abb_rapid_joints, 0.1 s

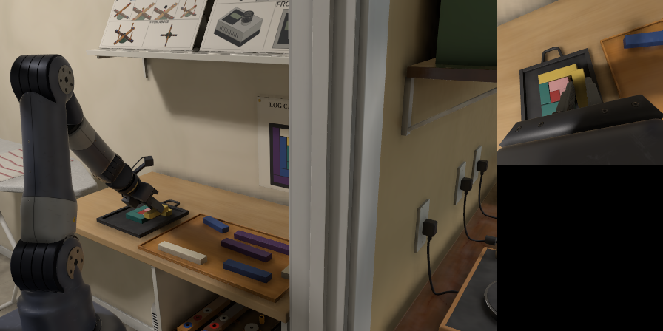R joints -28 19 115 114 -20 88, 482 149 54, 66 0 -75, -1 -100 0, 23. Torso joints 438. Base. Camera -360 -835 591, 76 57 -31, 60 -80 -3
MoveAbsJ [-28.5,19.1,114.8,113.6,-20.3,87.9], vmax, fine, tool0;
g_MoveTo 22.9;
Set_torso [437.9];
Set_base [0.0,0.0,0.0];

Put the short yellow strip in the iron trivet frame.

MoveAbsJ [-28.5,19.6,115.1,111.8,-20.0,89.8], vmax, fine, tool0;
g_MoveTo 13.0;
Set_base [0.0,-0.1,0.0];
